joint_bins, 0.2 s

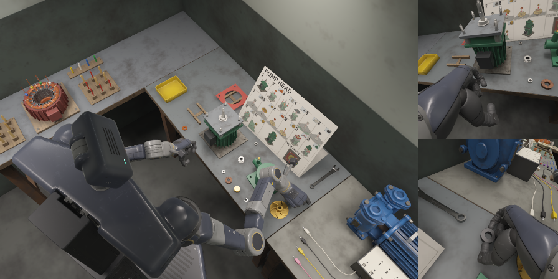R joints 45 44 -75 58 0 -77 129, 573 -421 -4, 37 -6 -93, -15 -99 0, 18, tips 17 21 106, 18 65 108, 6 43 74, -10 40 66, -22 39 60. L joints 67 24 -110 115 -2 -70 72, 416 41 90, 7 -37 -93, -98 -20 1, 24, tips 16 -19 106, 17 -74 108, 6 -43 74, -10 -40 66, -21 -40 59. Torso joints 574. Base. Camera -111 -495 1466, 40 33 -86, 59 -81 -3

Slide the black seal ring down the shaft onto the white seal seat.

130 129 129 134 129 123 125 1 129 134 126 129 123 126 128 128 125 128 128 125 129 127 126 128 128 128 128 128 128 128 66 128 128 128 128 128 128 128 128 128 128 128 128 128 128 128 128 128 128 128
